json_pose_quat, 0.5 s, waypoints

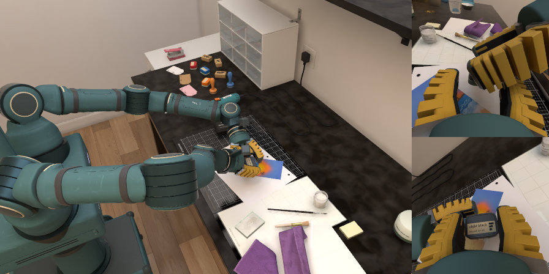R 657 -142 850, 83 7 -55, -14 -93 -33, 44. L 659 -116 828, -14 -93 -33, -99 15 0, 56. Camera 296 -803 1631, 24 71 -66, 92 -39 -9
{"right": {"position": [0.657, -0.142, 0.850], "rotation": [0.116, -0.868, 0.139, -0.462], "gripper": 0.044}, "left": {"position": [0.659, -0.116, 0.828], "rotation": [0.438, 0.532, -0.617, 0.380], "gripper": 0.056}}

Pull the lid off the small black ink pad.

{"right": {"position": [0.657, -0.143, 0.850], "rotation": [0.113, -0.868, 0.141, -0.462], "gripper": 0.034}, "left": {"position": [0.656, -0.133, 0.821], "rotation": [0.437, 0.532, -0.617, 0.380], "gripper": 0.054}}
